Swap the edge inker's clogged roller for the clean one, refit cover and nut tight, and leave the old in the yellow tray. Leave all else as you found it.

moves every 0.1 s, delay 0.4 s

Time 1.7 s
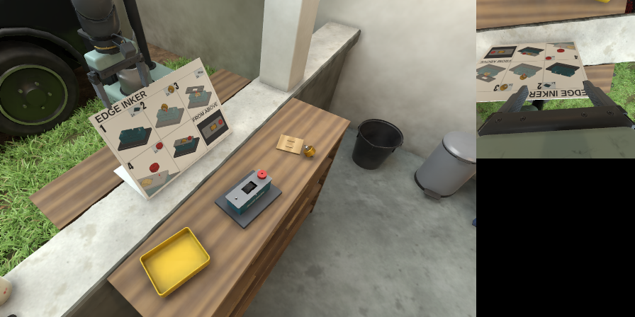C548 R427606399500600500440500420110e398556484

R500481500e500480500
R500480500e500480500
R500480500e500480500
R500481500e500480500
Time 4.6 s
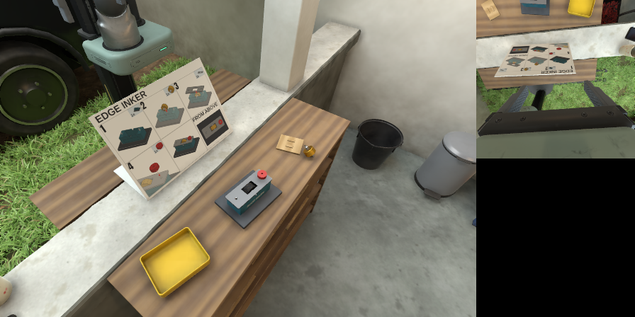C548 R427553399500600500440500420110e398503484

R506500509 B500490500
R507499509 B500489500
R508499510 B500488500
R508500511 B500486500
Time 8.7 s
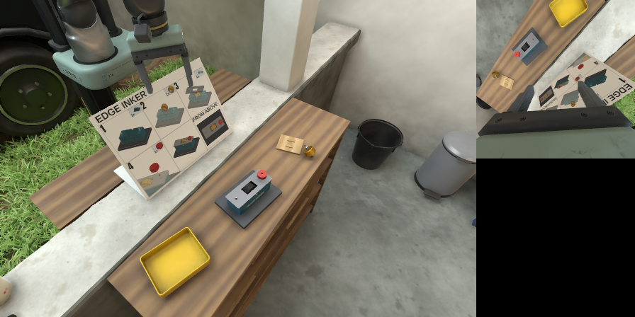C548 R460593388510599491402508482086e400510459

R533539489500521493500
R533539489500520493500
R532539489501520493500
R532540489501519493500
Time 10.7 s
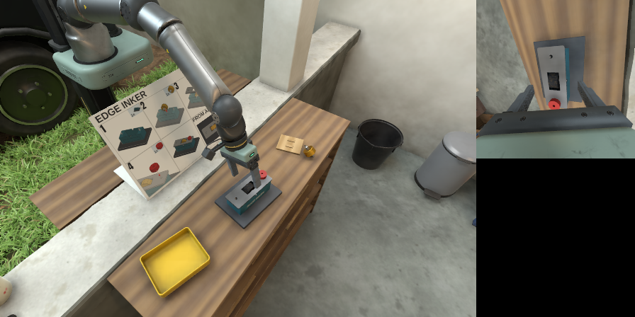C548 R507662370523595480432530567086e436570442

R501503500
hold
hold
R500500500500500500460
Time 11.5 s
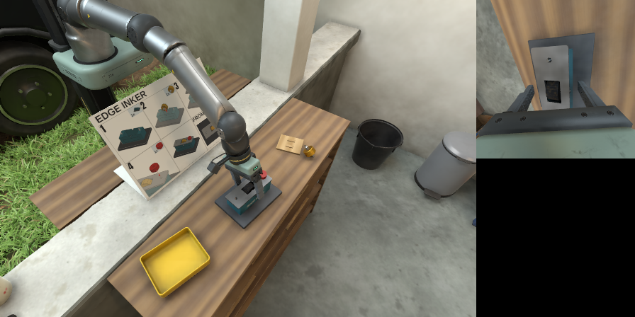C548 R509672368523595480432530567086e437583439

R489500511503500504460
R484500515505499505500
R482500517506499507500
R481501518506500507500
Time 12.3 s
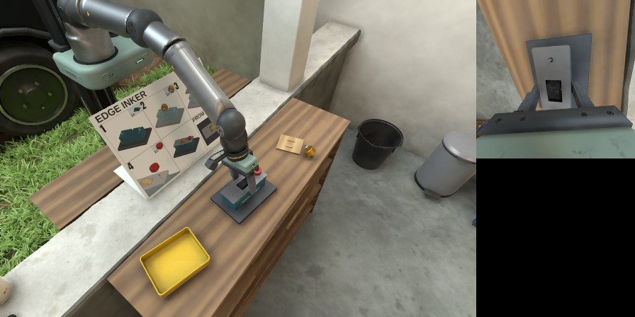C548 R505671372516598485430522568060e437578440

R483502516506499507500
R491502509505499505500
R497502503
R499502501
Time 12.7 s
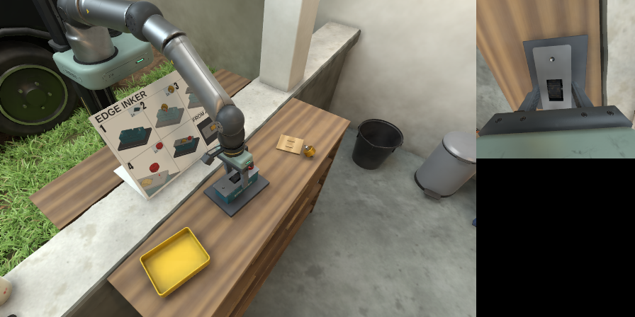C548 R499671378507600494430509571059e437575442

hold
hold
R499502501501500501514
hold
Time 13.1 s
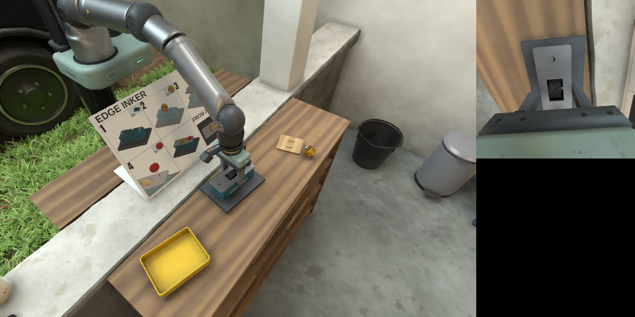C548 R496670381501600499429502570058e437577441

hold
hold
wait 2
R500498500
R500489500
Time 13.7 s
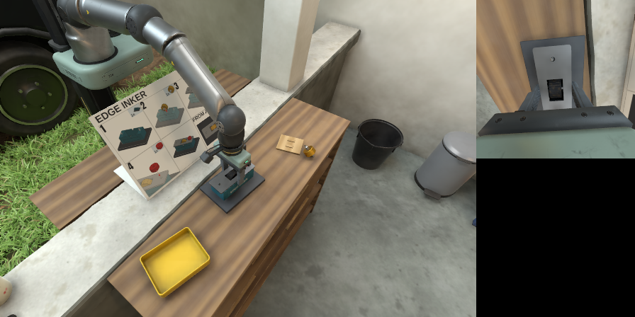C548 R496670381501600499429501570060e437577441

R500478500500501500500
R503469504500509500500
R508468508500519500500
R513479513500531500500
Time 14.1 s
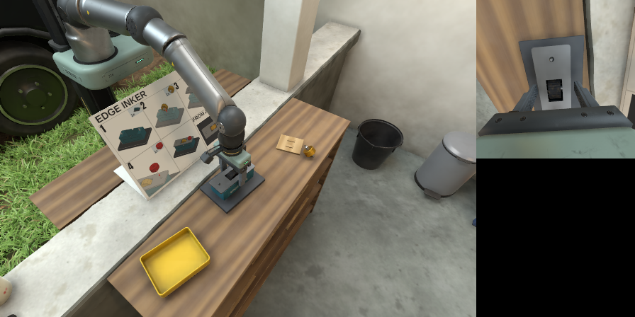C548 R496671381500600500429500570072e437578441

R515493516500539501500
R515499516500539501500
R514500514500536500500
R510500510500527499500
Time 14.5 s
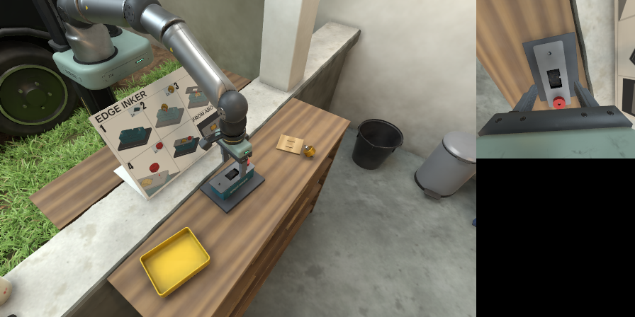C548 R498659383500600500440500580072e438570443

R507500507500518500500
R504499504500509500500
hold
hold
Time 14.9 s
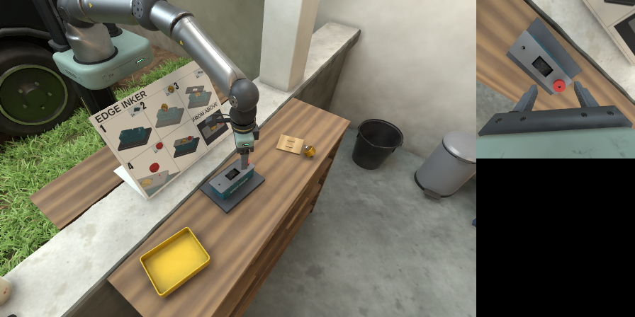C548 R504657389500600500487500599072e441571449

R500511499500500500470
R501521498
R500522499
R500516500
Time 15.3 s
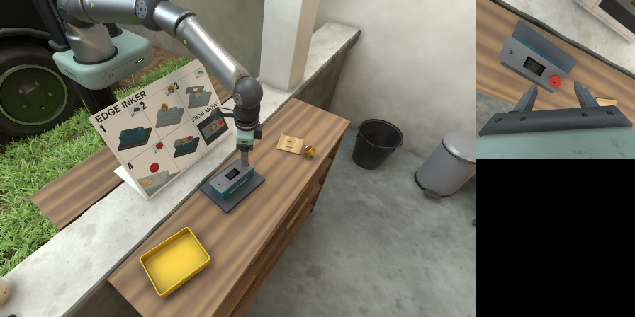C548 R506657391500600500510500599072e443572450

R500509500
hold
hold
hold
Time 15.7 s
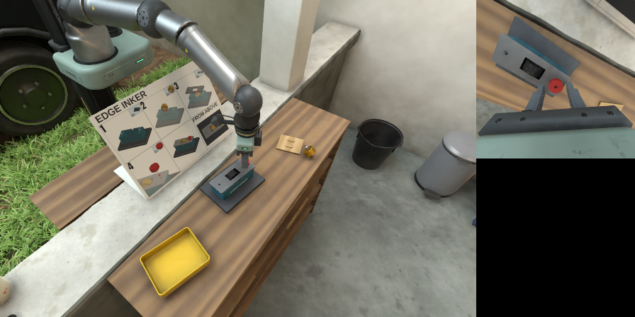C548 R506664391500600500510500599042e443577449

R500500500500500500460
R500500500500500500460
R500500500500500500460
hold
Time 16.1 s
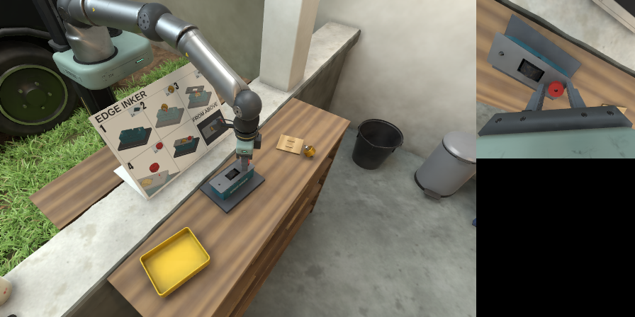C548 R506666391500600500510500599042e443579449

R500500500500496500500
R500500500500477500500
R500499500500456500500
R500499500500447500500
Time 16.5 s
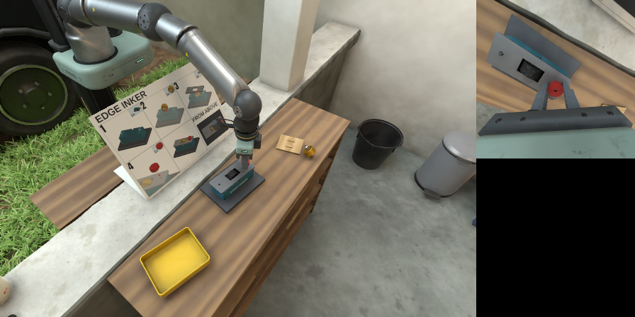C548 R506666391500600500510500599028e443579449

R500499500500446500500
R500498500500446500500
R500498500500445500500
R500498500500445500500
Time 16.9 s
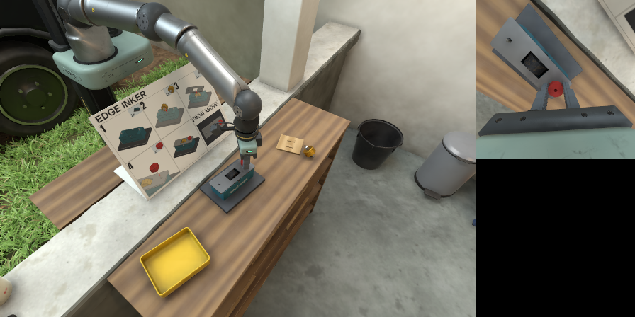C548 R506666391500600500476500597028e442578448

R500498500500446500500
R500498500500446500500
R500498500500445500500
R500498500500446500500
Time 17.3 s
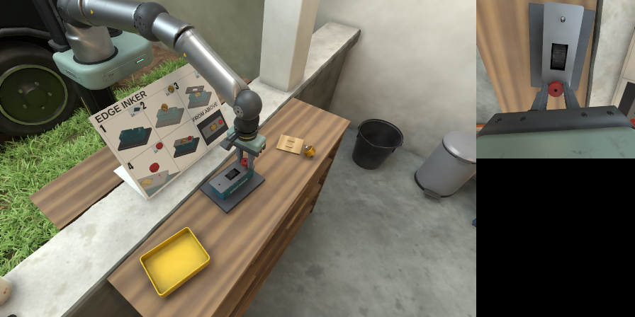C548 R506666391500600500412500547028e441577446

R500498500501446500500
R500498500501445500500
R500498500500446500500
R500498500500446500500
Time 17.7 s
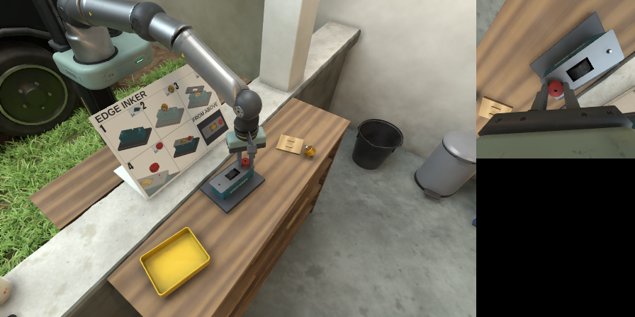C548 R506666391500600500406500467028e439576444

R500498500500446500500
R500498500500446500500
R500498500500445500500
R500498500500445500500
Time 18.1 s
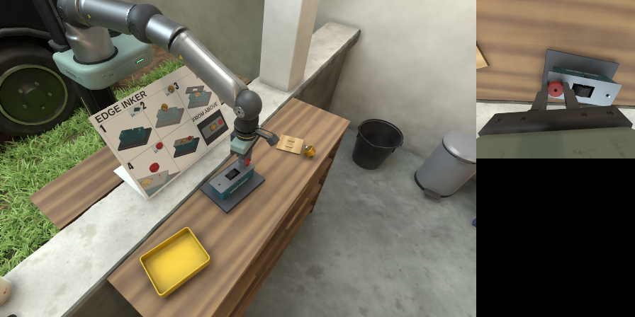C548 R506666391500600500461500408028e438577442

R500498500500446500500
R500498500500446500500
R500498500500446500500
R500498500501445500500
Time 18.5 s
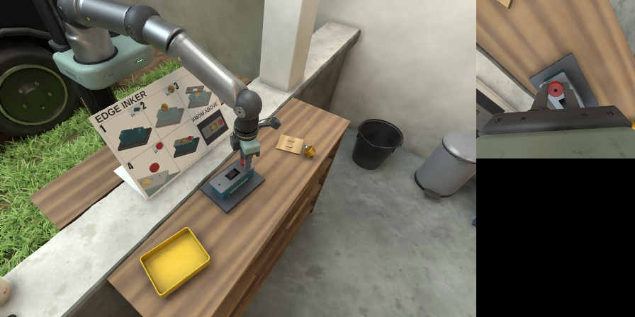C548 R506666391500600500532500405028e436577440

R500498500501446500500
R500498500500446500500
R500498500500449500500
R500498500500468500500
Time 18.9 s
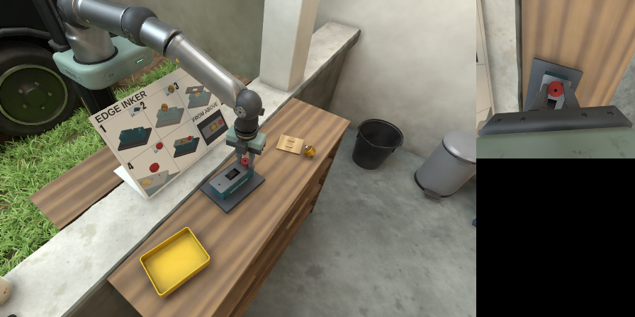C548 R506666391500600500595500470028e435577438

R500498500500489500500
hold
hold
R500498500500500500512
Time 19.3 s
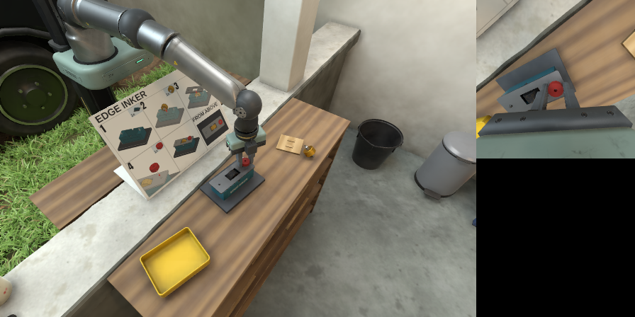C548 R506666391500600500588500548028e433578436

hold
hold
hold
R500501501500513500500
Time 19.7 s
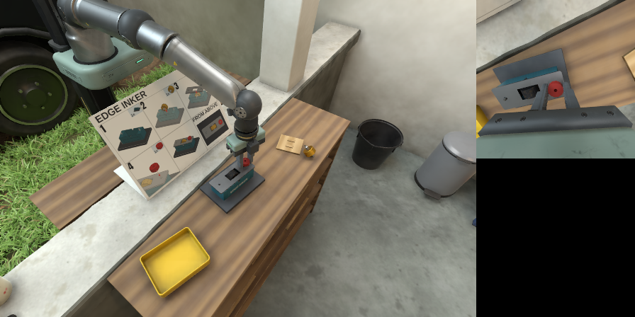C548 R506666391500600500583500557028e433578436

R500501500500535500500
R500500500500549500500
R500501500500554500500
R500500501500555500500
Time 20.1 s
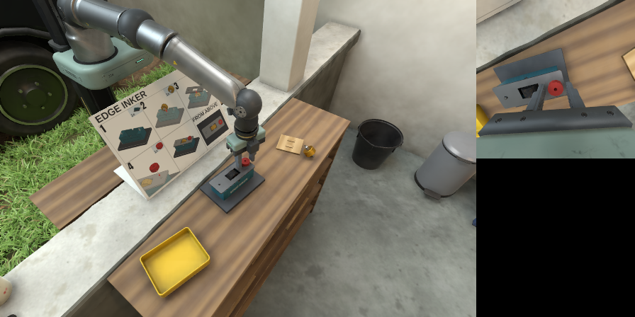C548 R506665391500600500582500557040e433578436

R500500501500554500500
R500500500500554500500
R500500499500555500500
R501500500500555500500
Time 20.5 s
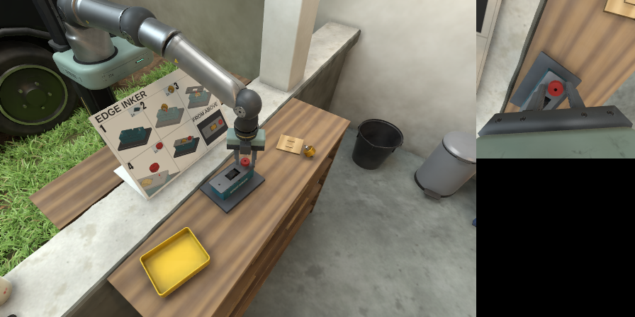C548 R506665391500600500599500484040e434577437

R500500500500554500500
R500500500500554500500
R500500500500555500500
R500500500500555500500
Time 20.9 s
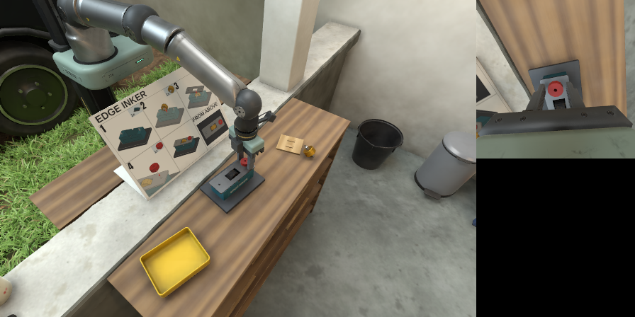C548 R506665391500600500562500422040e436576439

R500500500501554500500
R500500501501554500500
R500500501500555500500
R500500500500555500500
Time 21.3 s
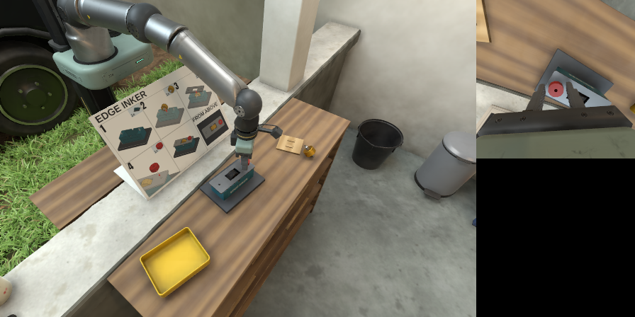C548 R506665391500600500473500404040e437576441

R500500500500554500500
R500501500500554500500
R500500500500555500500
R500500500500555500500
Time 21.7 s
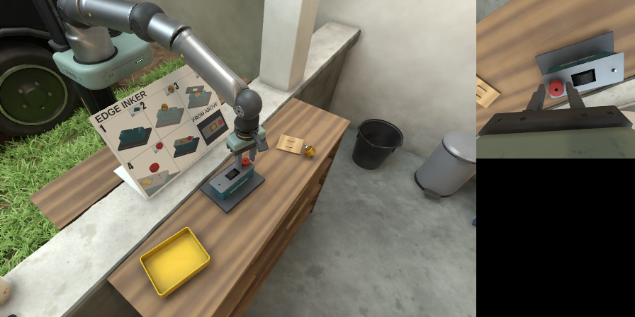C548 R506665391500600500416500446040e439577443

R500500500500554500500
R500501500500554500500
R500501500500555500500
R500500500500542500500
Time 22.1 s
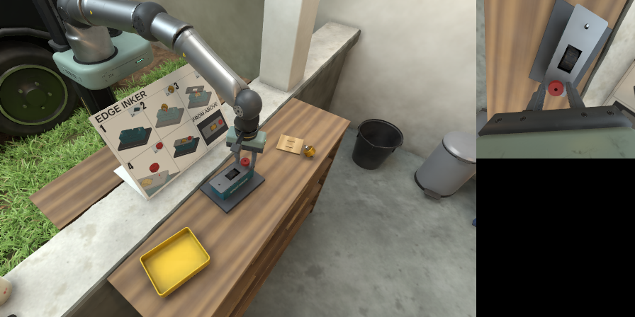C548 R507665391500600500407500536040e440577445

R500500500500519500500
R500500500500505500500
hold
hold
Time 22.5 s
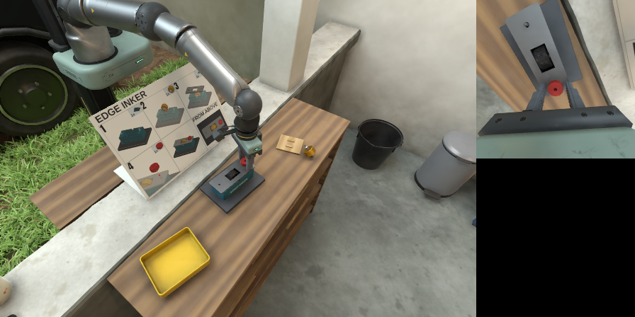C548 R507665391500600500461500592040e442578447

R500500500500499500460
hold
hold
hold
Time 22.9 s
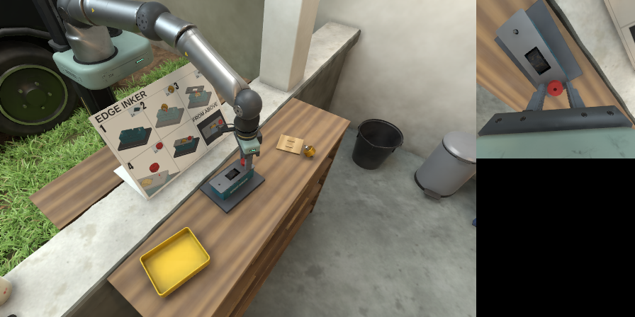C548 R507665391500600500471500596040e442578448

R500500500500488500500
R500500500500466500500
R500500500500450500500
R500499500500446500500
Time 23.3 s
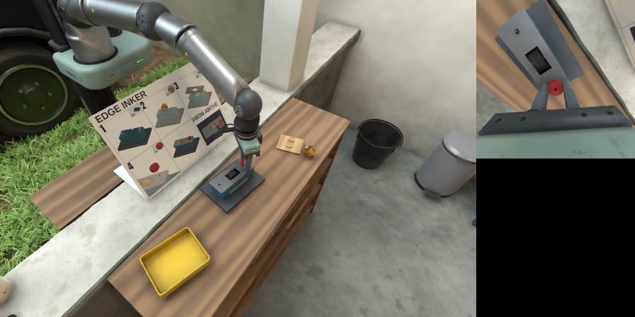C548 R507665391500600500470500595028e442578448

R500499500500446500500
R500499500500446500500
R501499499500445500500
R501498499500445500500
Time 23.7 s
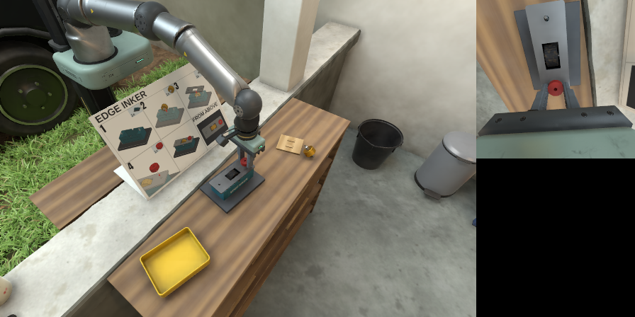C548 R507665391500600500432500573028e441577447

R501498499500445500500
R502498499500445500500
R502498499500446500500
R502498499500446499500
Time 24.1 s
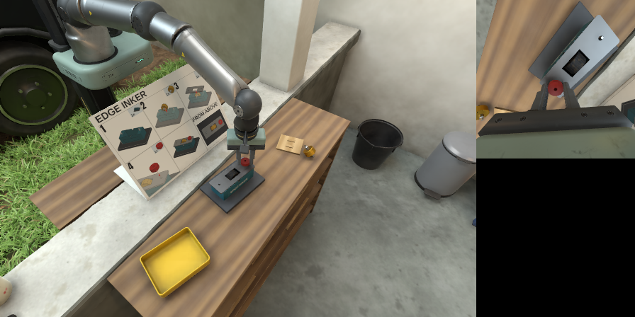C548 R506665391500600500400500499028e440576445

R503498500500445499500
R503498500500445499500
R503498500500446499500
R503498501500446499500
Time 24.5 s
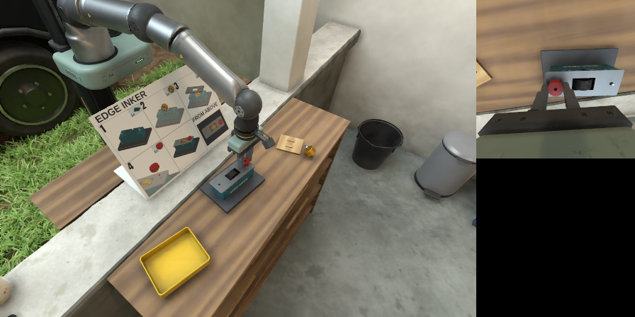C548 R506665391499600500442500419028e438577443

R503498501501445499500
R503498501501445499500
R503498502501446499500
R503498502501446500500
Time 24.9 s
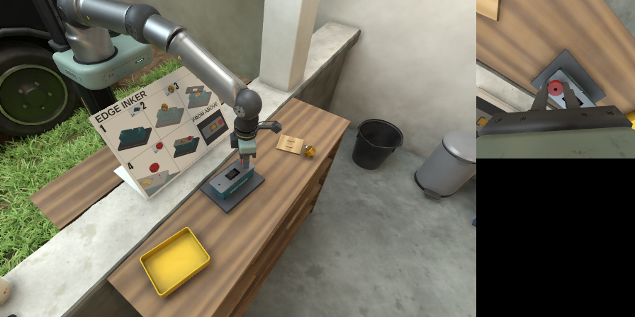C548 R506665391499600500511500401028e437576441

R502498502501445500500
R502498502501445500500
R502498502501445500500
R501498503501445500500
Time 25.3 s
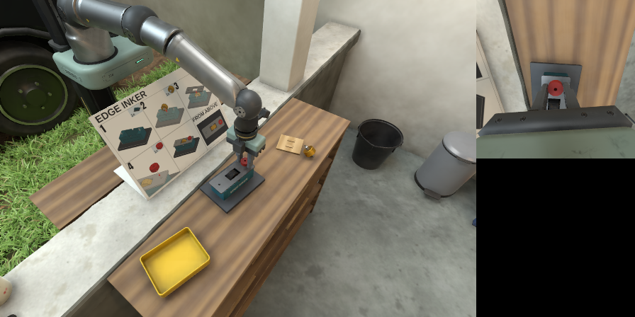C548 R506665391500600500587500450028e435577438

R501498503501458500500
R501498502501480500500
hold
hold
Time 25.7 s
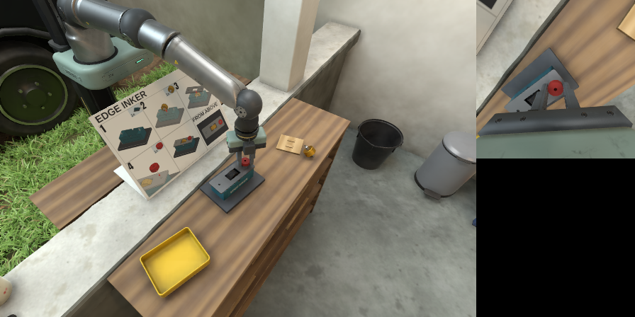C548 R506665391500600500595500531028e434578437

R501498502500501500512
hold
hold
R499501500501500500500
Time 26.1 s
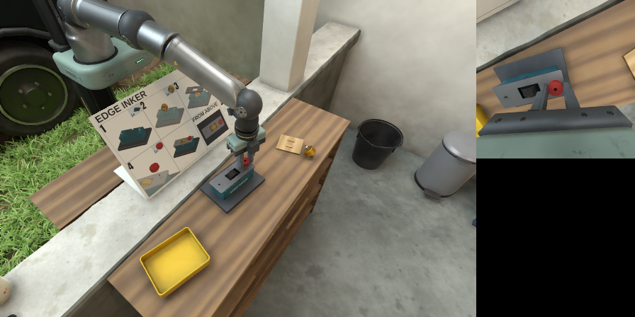C548 R506665391500600500582500557028e433578436

R499501500501504500500
R500500500500523500500
R500500500500544500500
R500500500500553500500
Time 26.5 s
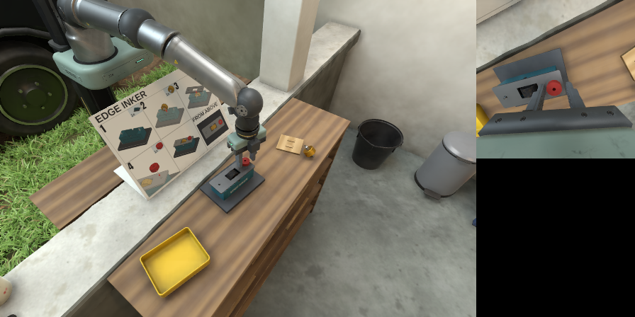C548 R507665391500600500583500556040e433578436

R500500500500554500500
R500500501500555500500
R500500500500555500500
R500500500500555500500
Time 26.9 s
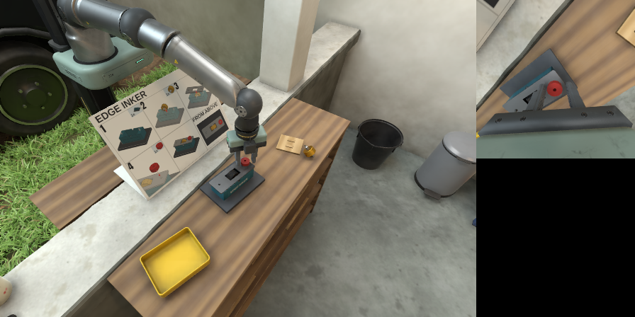C548 R507665391500600500599500515040e434578437

R500500501500554500500
R500500500500554500500
R500500499500555500500
R500500500500555500500
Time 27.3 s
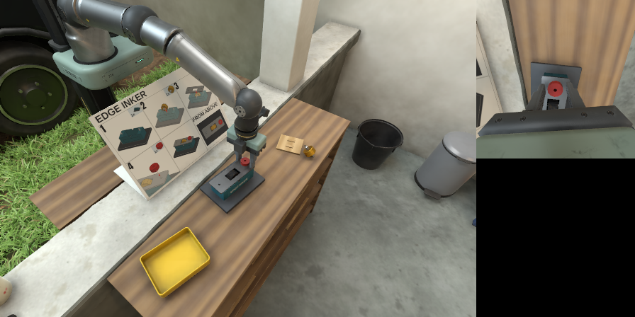C548 R507665391500600500577500436040e435577439

R500500501500554500500
R500500500500554500500
R500501500500554500500
R500501500500554500500
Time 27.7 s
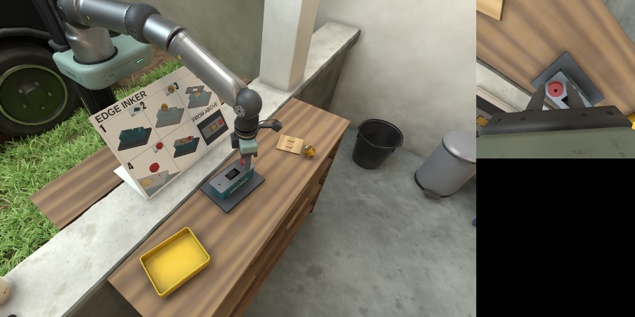C548 R507665391500600500505500400040e437576441

R500500500500555500500
R500500500500555500500
R500500500500554500500
R499500500500554500500
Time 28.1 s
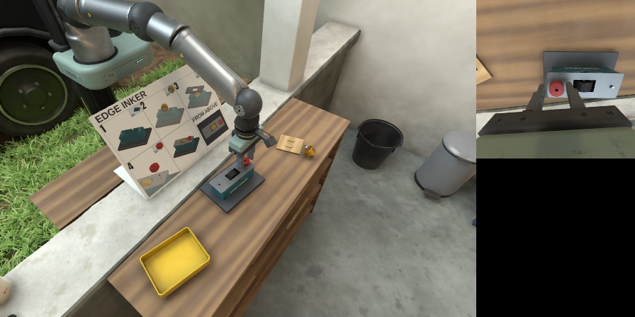C548 R507665391500600500430500429040e438576443

R500500500500554499500
R500500500500554499500
R500500500500555500500
R500501500500555500500
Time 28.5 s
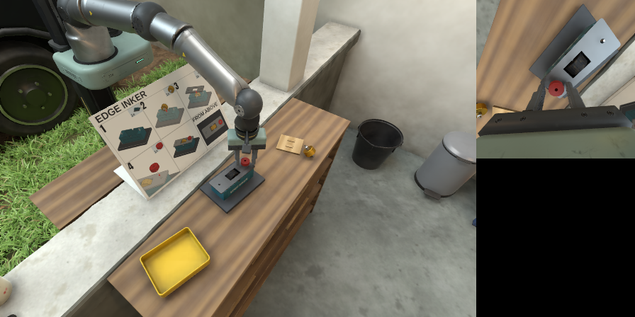C548 R507665391500600500400500505040e440577445

R501501500500551500500
R500500500500531500500
R500500500500510500500
hold
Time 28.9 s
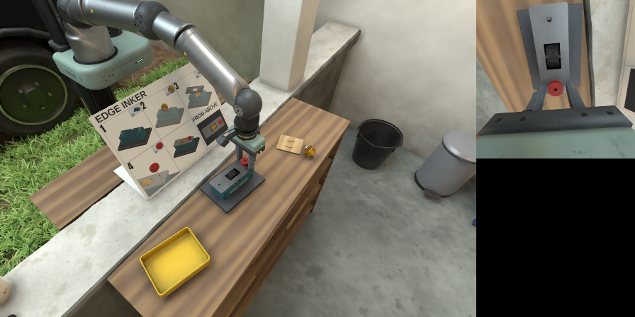C548 R506665391500600500437500578040e441577447

R500501500500500500500
hold
R500500500500500500460
hold
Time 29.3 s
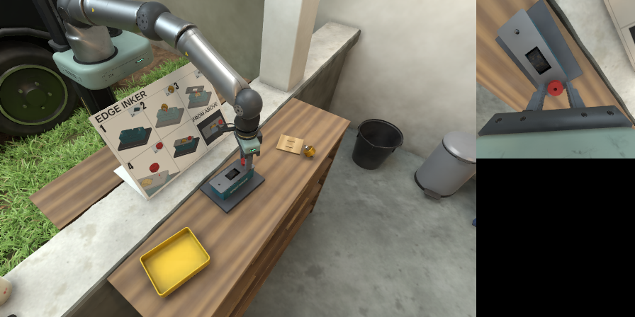C548 R507665391500600500470500596040e442578448

hold
hold
R499500500500496500500
R499500500500477500500
R499499500500456500500
